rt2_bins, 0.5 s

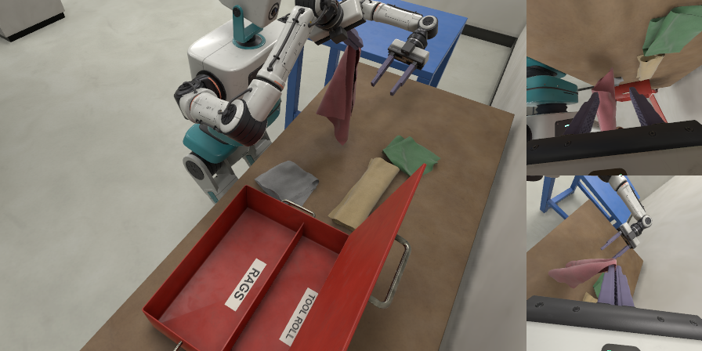R 380 82 395, 19 73 -65, 75 32 58, 2. L 436 275 166, -12 -86 -50, 99 -14 0, 64. Base. Camera 704 -803 904, -38 53 -76, 81 59 1

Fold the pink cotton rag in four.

0 127 133 128 112 90 174 255 128 124 130 128 128 132 128 128 128 128
